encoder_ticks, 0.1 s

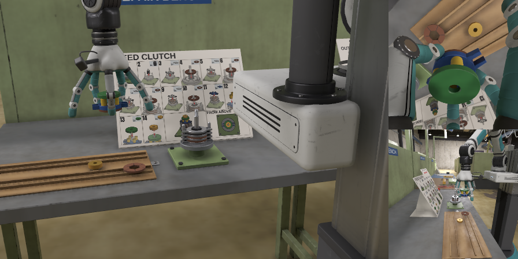R joints -48 38 92 0 50 46, 455 432 173, 0 -1 -100, 100 3 0, 49, tips 0 -33 146, 89 -29 145, 20 27 146, -19 25 146, -90 -29 145. Torso joints 755. Base. Camera -495 430 406, 93 -20 -30, -22 -98 -1
1507,2481,3092,2046,2621,2568,49,0,-33,146,89,-29,145,20,27,146,-19,25,146,-90,-29,145,755,0,0,2048

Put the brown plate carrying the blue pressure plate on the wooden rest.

1463,2546,3004,2049,2641,2608,34,0,-4,130,89,-29,145,5,6,134,-4,5,134,-90,-29,145,755,0,0,2048
